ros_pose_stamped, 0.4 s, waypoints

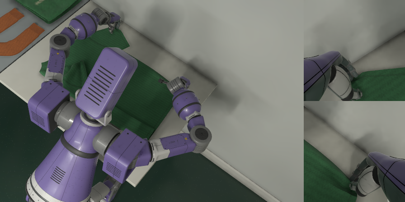R 618 -155 822, 0 0 -100, 100 0 0, 0, tips 17 44 122, 22 58 126, 4 58 125, -12 52 122. L 744 346 824, 5 0 -100, -100 0 -5, 31, tips 14 -24 125, 21 -70 126, 4 -70 125, -12 -71 122. Base. Camera -432 -456 2507, 47 19 -86, 55 -83 11
right_pose: {position: {x: 0.6179, y: -0.1546, z: 0.8220}, orientation: {x: 0.709, y: 0.706, z: 0.001, w: 0.000}}
right_gripper: {position: 0.0000}
right_thumb: {thumb_x: 0.0165, thumb_y: 0.0438, thumb_z: 0.1220}
right_index: {index_x: 0.0216, index_y: 0.0581, index_z: 0.1257}
right_middle: {middle_x: 0.0039, middle_y: 0.0577, middle_z: 0.1249}
right_ring: {ring_x: -0.0125, ring_y: 0.0524, ring_z: 0.1218}
left_pose: {position: {x: 0.7442, y: 0.3458, z: 0.8239}, orientation: {x: -0.705, y: 0.709, z: -0.019, w: 0.016}}
left_gripper: {position: 0.0311}
left_thumb: {thumb_x: 0.0145, thumb_y: -0.0237, thumb_z: 0.1249}
left_index: {index_x: 0.0212, index_y: -0.0698, index_z: 0.1257}
left_middle: {middle_x: 0.0037, middle_y: -0.0699, middle_z: 0.1254}
left_ring: {ring_x: -0.0123, ring_y: -0.0706, ring_z: 0.1218}
base: {forward: 0.0000, left: 0.0000, turn_left: 0.000}

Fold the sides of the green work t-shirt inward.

right_thumb: {thumb_x: 0.0189, thumb_y: 0.0669, thumb_z: 0.1099}
right_index: {index_x: 0.0196, index_y: 0.0400, index_z: 0.1182}
right_middle: {middle_x: 0.0044, middle_y: 0.0490, middle_z: 0.1209}
right_ring: {ring_x: -0.0125, ring_y: 0.0530, ring_z: 0.1218}
left_pose: {position: {x: 0.7447, y: 0.3458, z: 0.8146}, orientation: {x: -0.705, y: 0.709, z: -0.019, w: 0.016}}
left_gripper: {position: 0.0334}
left_thumb: {thumb_x: 0.0145, thumb_y: -0.0223, thumb_z: 0.1248}
left_index: {index_x: 0.0211, index_y: -0.0708, index_z: 0.1257}
left_middle: {middle_x: 0.0037, middle_y: -0.0711, middle_z: 0.1254}
left_ring: {ring_x: -0.0122, ring_y: -0.0719, ring_z: 0.1218}
base: {forward: -0.0002, left: 0.0001, turn_left: 0.000}
